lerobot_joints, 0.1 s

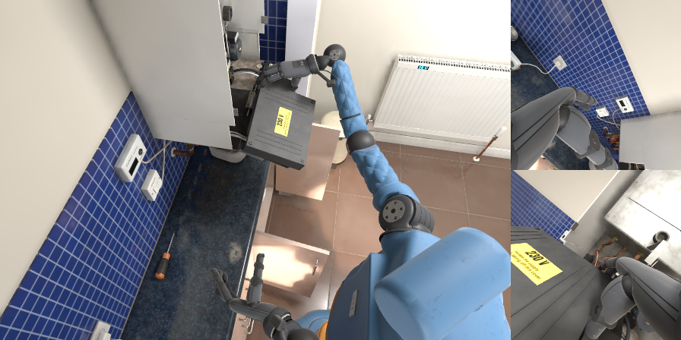R joints 40 62 34 63 80 -92 -49, 437 -682 475, 51 14 -85, 80 28 53, 96, tips 17 -18 120, 30 117 117, 6 109 124, -18 106 121. L joints 56 12 -48 139 17 -94 154, 414 -47 519, 38 -92 -1, -83 -35 44, 96, tips 17 13 122, 29 -106 124, 6 -107 125, -18 -107 121. Torso joints 569. Camera 297 176 1302, 14 -53 -84, -98 -21 -4
{"right_j1.pos": 39.9, "right_j2.pos": 62.4, "right_j3.pos": 34.3, "right_j4.pos": 63.4, "right_j5.pos": 79.8, "right_j6.pos": -92.3, "right_j7.pos": -48.6, "right_grip.pos": 100, "right_thumb_x.pos": 16.7, "right_thumb_y.pos": -18.4, "right_thumb_z.pos": 119.6, "right_index_x.pos": 30.2, "right_index_y.pos": 116.6, "right_index_z.pos": 117.5, "right_middle_x.pos": 5.6, "right_middle_y.pos": 108.7, "right_middle_z.pos": 123.5, "right_ring_x.pos": -17.9, "right_ring_y.pos": 106.5, "right_ring_z.pos": 121.0, "left_j1.pos": 56.0, "left_j2.pos": 12.1, "left_j3.pos": -48.0, "left_j4.pos": 139.1, "left_j5.pos": 16.7, "left_j6.pos": -94.5, "left_j7.pos": 154.2, "left_grip.pos": 100, "left_thumb_x.pos": 16.8, "left_thumb_y.pos": 12.6, "left_thumb_z.pos": 122.0, "left_index_x.pos": 29.1, "left_index_y.pos": -105.9, "left_index_z.pos": 123.5, "left_middle_x.pos": 5.6, "left_middle_y.pos": -106.9, "left_middle_z.pos": 124.6, "left_ring_x.pos": -18.0, "left_ring_y.pos": -107.0, "left_ring_z.pos": 121.0, "t1.pos": 568.6}

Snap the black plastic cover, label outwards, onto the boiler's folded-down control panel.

{"right_j1.pos": 44.4, "right_j2.pos": 64.6, "right_j3.pos": 31.2, "right_j4.pos": 52.5, "right_j5.pos": 80.1, "right_j6.pos": -90.3, "right_j7.pos": -55.6, "right_grip.pos": 100, "right_thumb_x.pos": 19.9, "right_thumb_y.pos": 6.8, "right_thumb_z.pos": 126.7, "right_index_x.pos": 31.2, "right_index_y.pos": 96.7, "right_index_z.pos": 123.4, "right_middle_x.pos": 5.6, "right_middle_y.pos": 95.7, "right_middle_z.pos": 124.5, "right_ring_x.pos": -20.9, "right_ring_y.pos": 102.5, "right_ring_z.pos": 122.0, "left_j1.pos": 55.9, "left_j2.pos": 12.2, "left_j3.pos": -47.9, "left_j4.pos": 139.2, "left_j5.pos": 16.7, "left_j6.pos": -94.4, "left_j7.pos": 154.2, "left_grip.pos": 100, "left_thumb_x.pos": 16.8, "left_thumb_y.pos": 12.6, "left_thumb_z.pos": 122.0, "left_index_x.pos": 29.1, "left_index_y.pos": -105.9, "left_index_z.pos": 123.5, "left_middle_x.pos": 5.6, "left_middle_y.pos": -106.9, "left_middle_z.pos": 124.6, "left_ring_x.pos": -18.0, "left_ring_y.pos": -107.0, "left_ring_z.pos": 121.0, "t1.pos": 568.6}
